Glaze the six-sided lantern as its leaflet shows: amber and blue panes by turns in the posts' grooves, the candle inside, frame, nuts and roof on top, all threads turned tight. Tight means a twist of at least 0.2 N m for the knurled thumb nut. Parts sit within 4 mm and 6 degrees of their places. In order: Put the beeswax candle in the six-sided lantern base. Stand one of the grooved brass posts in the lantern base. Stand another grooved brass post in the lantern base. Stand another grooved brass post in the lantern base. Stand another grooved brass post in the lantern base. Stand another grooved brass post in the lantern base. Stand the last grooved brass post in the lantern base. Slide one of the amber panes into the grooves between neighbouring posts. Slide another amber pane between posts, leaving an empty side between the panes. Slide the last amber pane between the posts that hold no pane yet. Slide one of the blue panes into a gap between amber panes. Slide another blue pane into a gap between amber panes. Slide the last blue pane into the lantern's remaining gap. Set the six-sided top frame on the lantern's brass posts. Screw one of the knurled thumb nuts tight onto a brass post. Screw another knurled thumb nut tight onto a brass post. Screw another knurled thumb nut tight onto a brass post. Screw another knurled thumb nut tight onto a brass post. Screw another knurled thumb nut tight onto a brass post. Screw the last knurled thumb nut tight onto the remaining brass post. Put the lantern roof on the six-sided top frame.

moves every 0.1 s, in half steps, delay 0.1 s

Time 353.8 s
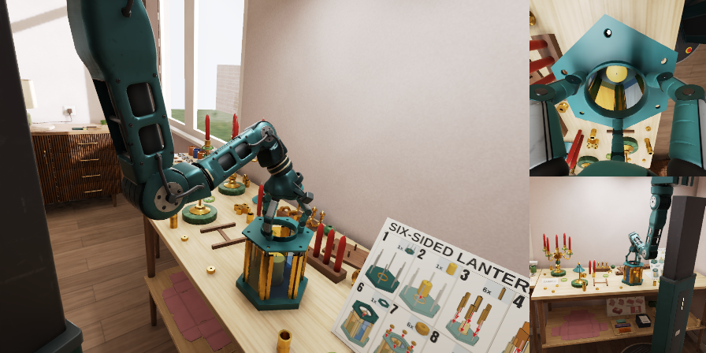C519 R519587409500600500400500497090t500444652i545526652m455526652e458546362

hold
hold
hold
R500504500
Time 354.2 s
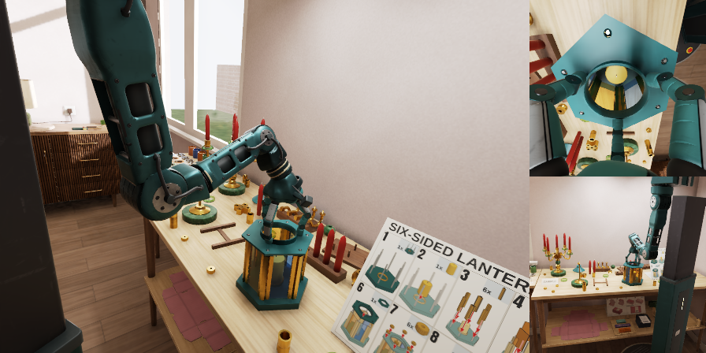C519 R519588409500600500400500497090t500443652i545526652m455526652e458546362

R500510500
R500512500
R500510500
hold
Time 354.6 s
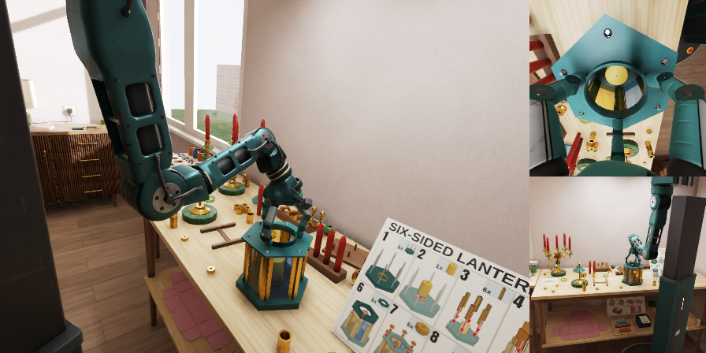C519 R519590409500600499400500497090t500443652i545526652m455526652e458546361

hold
R500504500500500500500t500518499i474485494m525486495
Rt500506500i491495499m509495499
Rt500499500i501500500m499500500
Rt500499500
Rt500498500i501501500m499501500
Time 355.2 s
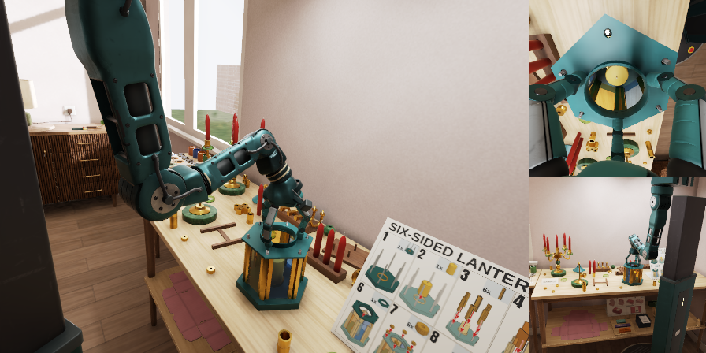C519 R519590409500600500400500497095t500441653i547527652m453527652e458546361

Rt500498500i502501500m498501500
Rt500495500i506503500m494504500
Rt500494500i510506500m491505500
Rt500497500i511506500m490506500
Ri509505500m492505500
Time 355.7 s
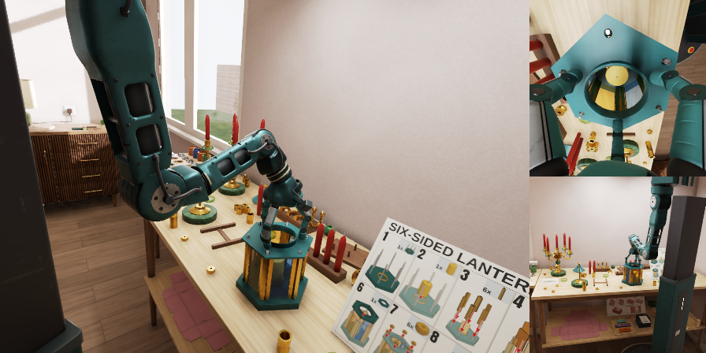C519 R519591409500600500400500497110t500436653i555532652m446531652e458546361

Rt500501500
hold
R498500501i500500501
R498488501i499499500m500500501
R500474500i497498500m501499500
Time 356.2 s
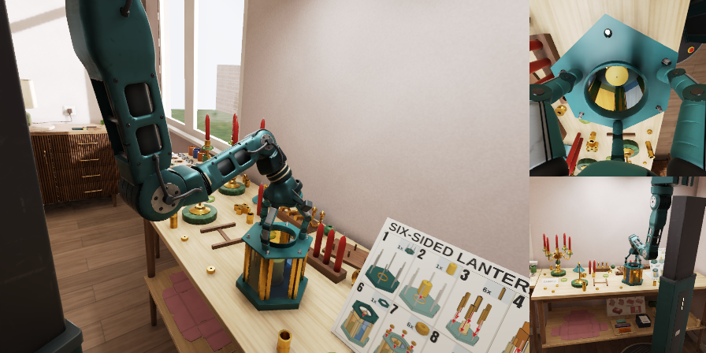C519 R519590409500600500400500497116t500437653i559534653m441534652e458546361

R500470500i496498500m502499500
R499474498m503498500
R499484498
R500494500m502499500
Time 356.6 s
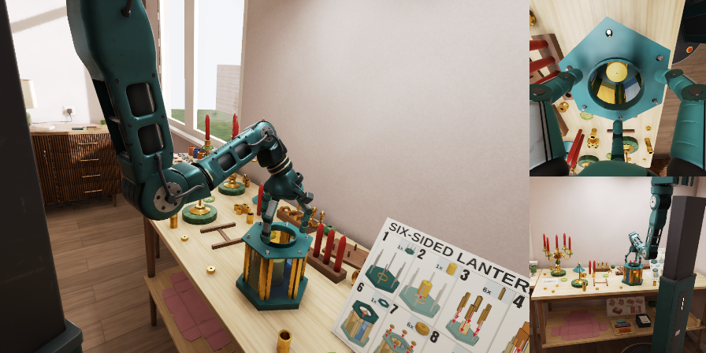C519 R519585409500600500400500497112t500437653i556532652m444533652e458546362

hold
hold
hold
hold
R477482520500490500500t500504500i495497500m505497500
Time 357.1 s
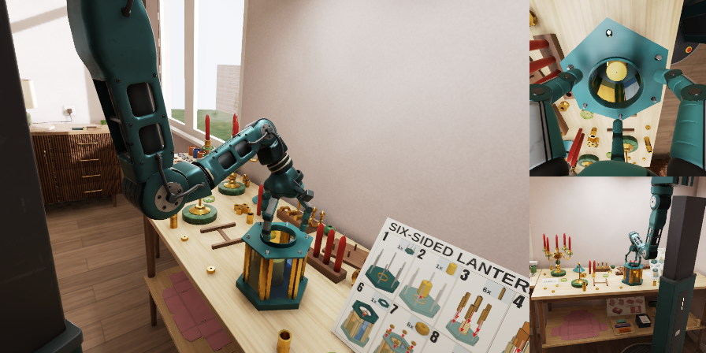C519 R519584409500600500400500497111t500437653i555532653m445532652e458546362

R451468542500476500500t500510500i490495500m510494500
R425478564499462498500t500510500i490494500m511494500
R405504578500452500500t500508500i490494500m510494500
R394528578500448500500t500505500i490494500m510494500
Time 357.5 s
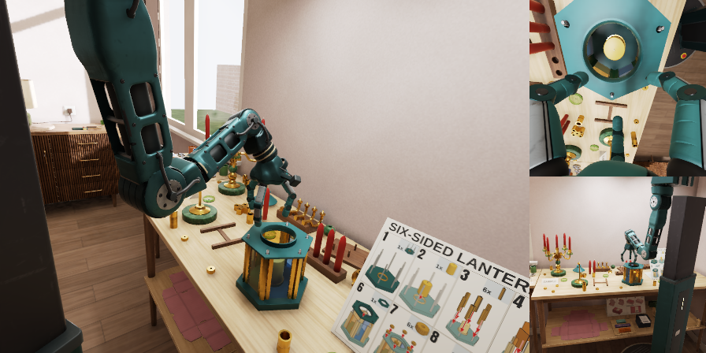C519 R504581422501600500404501471087t500447653i545526653m456526652e456546363

R393546574499448503500t500504500i490494500m510494500
R395556570499448503500t500506500i490494500m510494500
R396562567501448502500t500511500i490494500m510494500
R396566564502448503500t500512500i489494500m510494500
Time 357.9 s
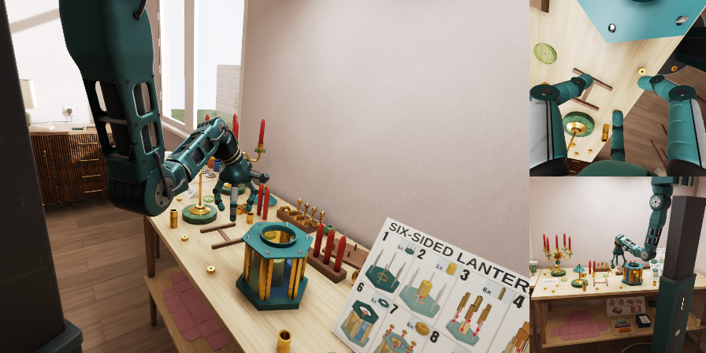C519 R482592437501600499422500437063t500455653i533519653m468519653e452546364

R396566564502450503500t500512500i495497500m504497500
R396566564502450503500t500512500i495497500m504497500
R395566563503450501500t500504499i495497498m506497498
R399566558503452501500t500510496i483490493m517490493
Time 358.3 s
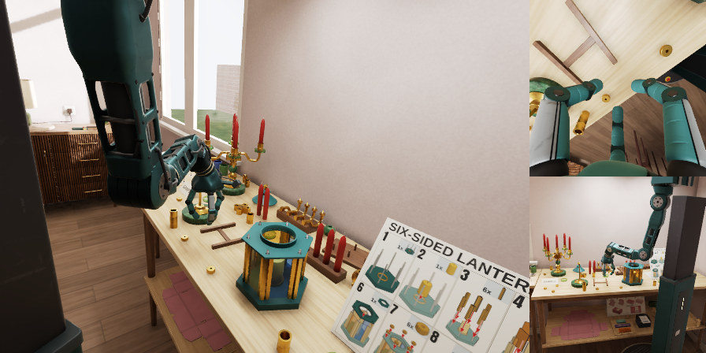C519 R460606450501600499450500413043t500469653i525515652m475515652e449545369

R407566548501458502500t500502500i498499500m502499500
R437562532502472503500t500509498i493496498m507496498
R469552516502486503500t500497502i508504503m492505503
R491532504t500498501
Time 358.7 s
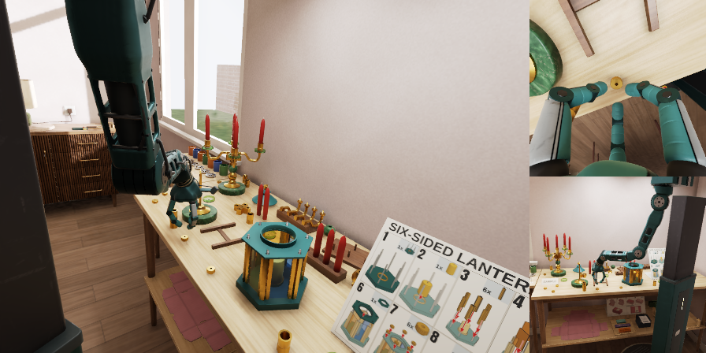C519 R446619457500600499470499405027t500475651i518510650m482510650e446543377

hold
hold
hold
Rm500500501
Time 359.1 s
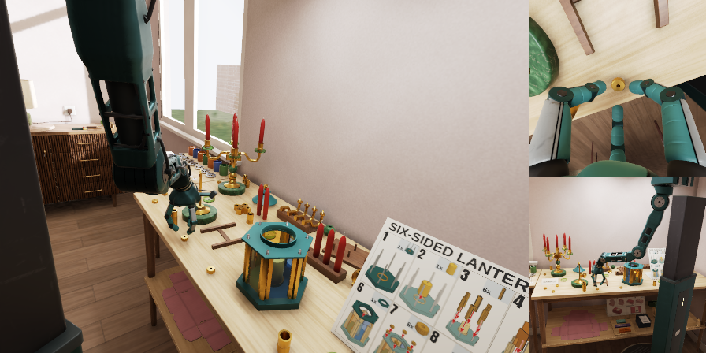C519 R445620457500600500470500404039t500472652i524514652m476514652e446543378

hold
R501500502
R501502502
hold
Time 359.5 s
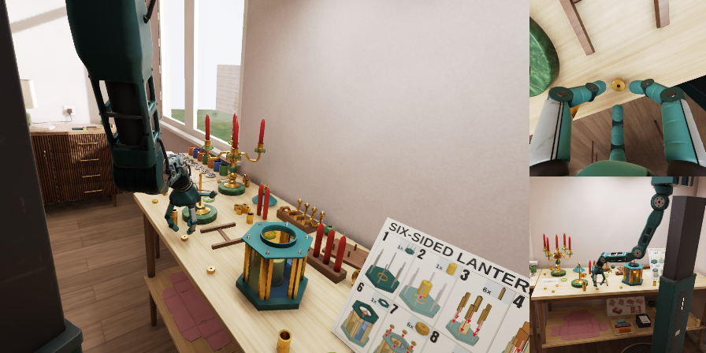C519 R445620458500600500470500404040t500472652i524514652m476514653e446543378

hold
hold
R499520498
R498538497
R498540497
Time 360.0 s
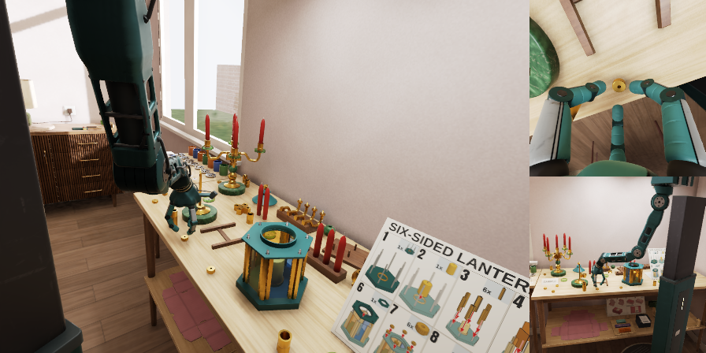C519 R445623457500600500470500404039t500472652i524514652m476514653e446542379

R498532501
R498518501
hold
hold
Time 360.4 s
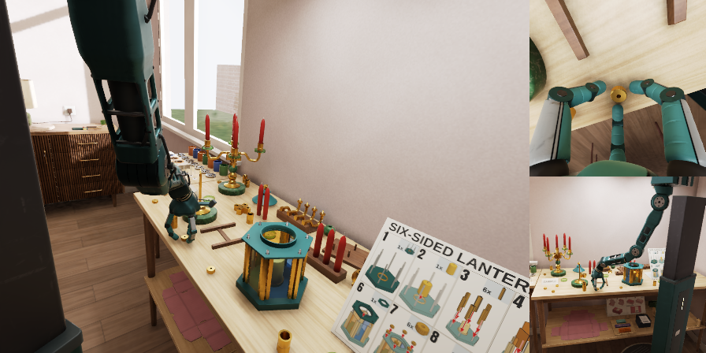C519 R445629457500600500470500404040t500472652i524514652m476514653e446541382

hold
hold
Rt500502501i499499501m503498500
Rt500508501i494496501m508495500
Rt500512500i490494500m511494500
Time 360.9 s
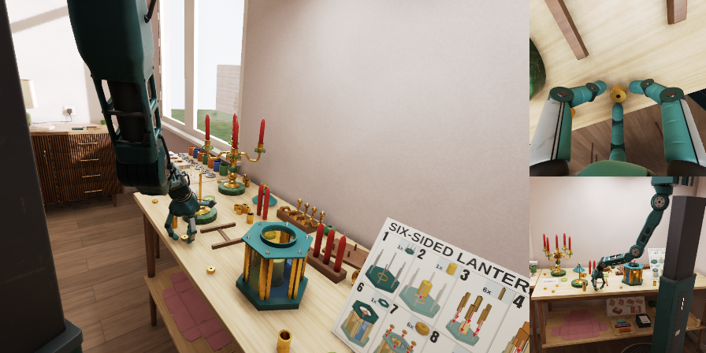C519 R445629457500600500470500404035t500474653i523513653m478512653e446542382

Rt500512500i489494500m510494500
Rt500505498i495497498m505497498
Rt500507496i490494494m510494494
Rt500511493i484491490m516491490
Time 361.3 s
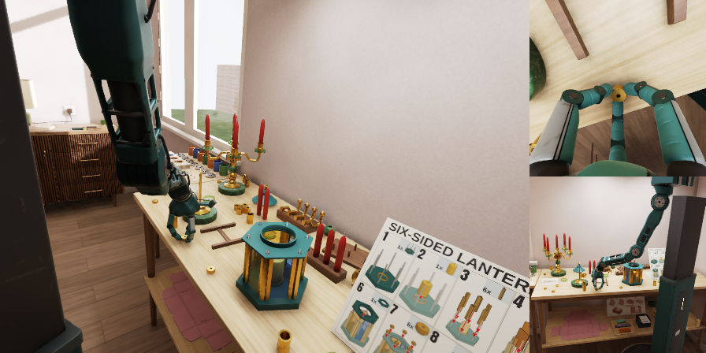C519 R445629457500600500470500404020t500482652i517510653m484509653e446542382

Rt500512494m516491490
R500496500
R500474500
R502450499
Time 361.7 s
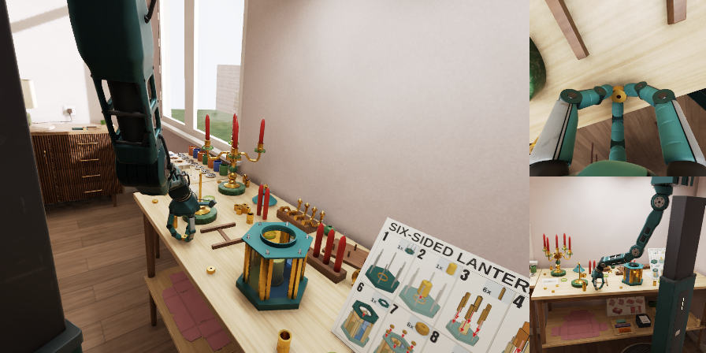C519 R445627457500600500470500404018t500483652i516509652m485509652e446542380

R500430500
R500420500
R500430500
R500452500
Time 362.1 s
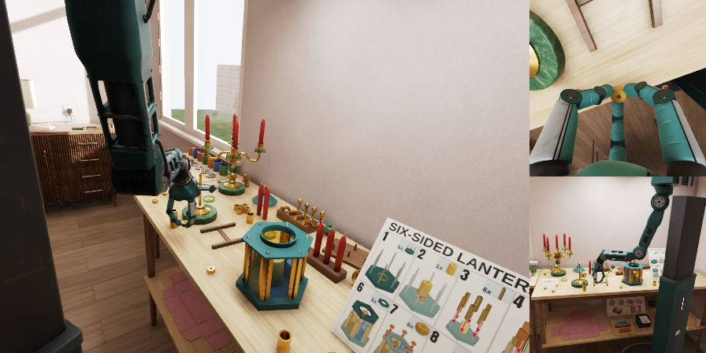C519 R445611457500600500470500404018t500483652i516509652m485509652e446544375

R500476500
hold
R500498500
hold
B500500501
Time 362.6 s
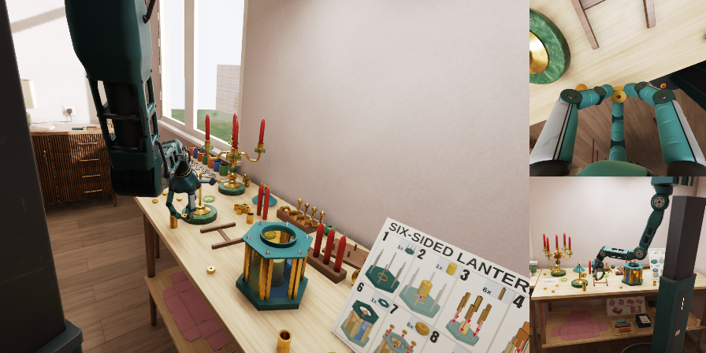C519 R445608457500600500470500404018t500483652i516509652m485509652e446544375

B499500507
B499500519
B498500533
R498500501 B496500546
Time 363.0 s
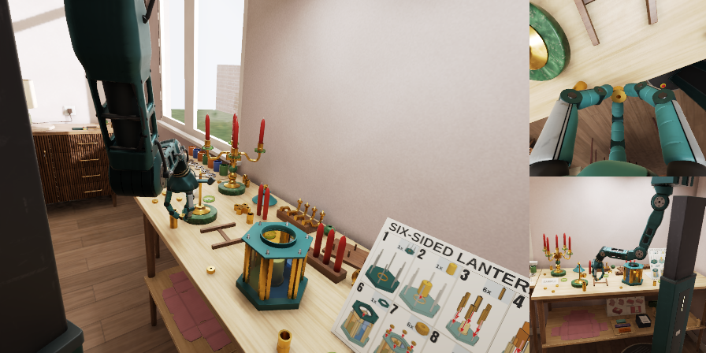C519 R441608457500600500474500403018t500483652i516509652m485509652e444544375

B495500556
B495500565
R497498499 B494500571
R497500499 B494500576
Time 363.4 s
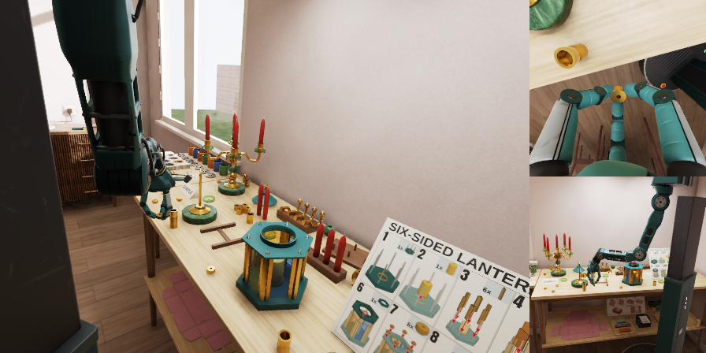C519 R418608454500600500491500400018t500483652i516509652m485509652e435544373

Rt500510495i484491491m515492492 B494500577
B494500576
B494500571
B495500565
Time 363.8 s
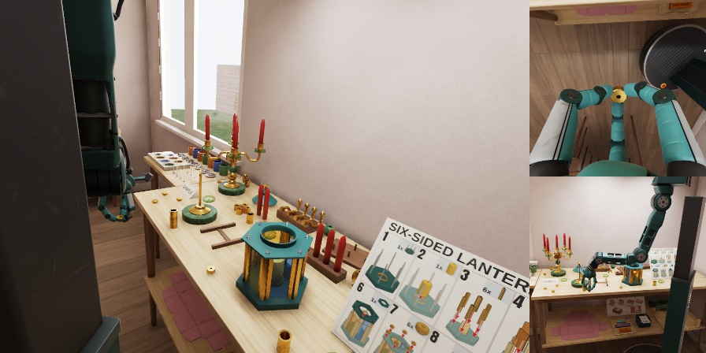C519 R391608443500600500513500401018t500483652i516509652m485509652e426544369

B495500556
B496500546
R502498502 B497500534
B498500520
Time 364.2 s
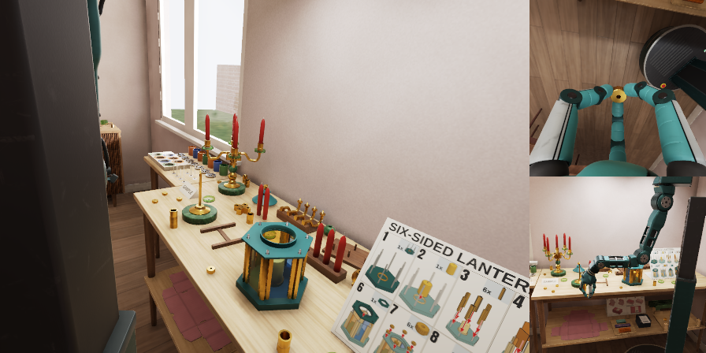C519 R373608432500600500529500404018t500483652i516509652m485509652e420544365

R502500502
R504500502
hold
hold
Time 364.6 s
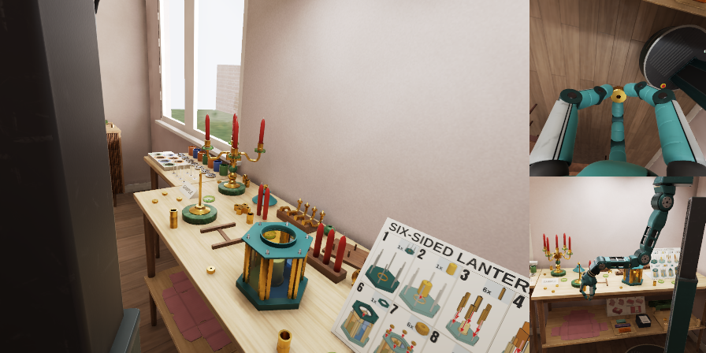C519 R372608431500600500531500405018t500483652i516509652m485509652e420544364

hold
hold
R502468500500512500500
R508434500500526500500
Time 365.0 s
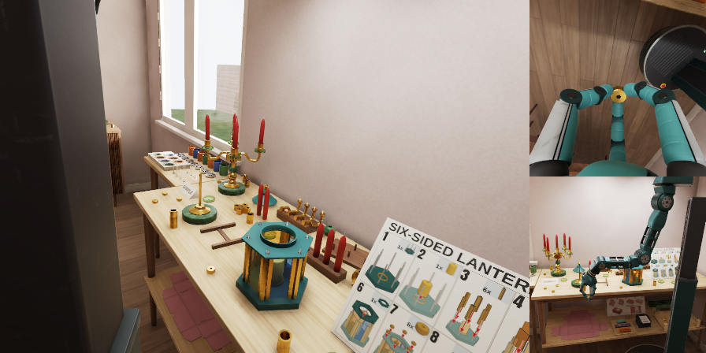C519 R372608431500600500530500405018t500483652i516509652m485509652e420544364

R528406499500538500500
R554398497500546500500m516492491
R588414496500550500500m516492491
R616440497498552498500m516492491
